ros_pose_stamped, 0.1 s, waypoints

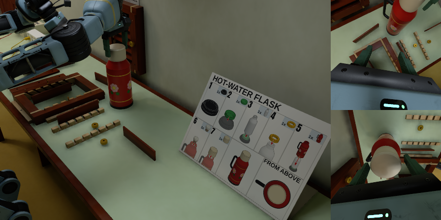R 623 -90 254, 0 1 -100, -93 -37 0, 92. L 494 56 265, 42 -28 -86, -55 -83 0, 70. Base. Camera 121 -1189 740, 47 70 -54, 83 -56 0
right_pose: {position: {x: 0.6229, y: -0.0898, z: 0.2536}, orientation: {x: -0.828, y: 0.561, z: 0.002, w: 0.003}}
right_gripper: {position: 0.0915}
left_pose: {position: {x: 0.4935, y: 0.0559, z: 0.2646}, orientation: {x: 0.923, y: -0.279, z: 0.253, w: 0.077}}
left_gripper: {position: 0.0697}
base: {forward: 0.0000, left: 0.0000, turn_left: 0.000}

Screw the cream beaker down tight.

right_pose: {position: {x: 0.6234, y: -0.0893, z: 0.2535}, orientation: {x: -0.828, y: 0.560, z: 0.001, w: 0.004}}
right_gripper: {position: 0.0939}
left_pose: {position: {x: 0.4939, y: 0.0551, z: 0.2643}, orientation: {x: 0.922, y: -0.284, z: 0.252, w: 0.079}}
left_gripper: {position: 0.0704}
base: {forward: -0.0002, left: -0.0002, turn_left: 0.000}
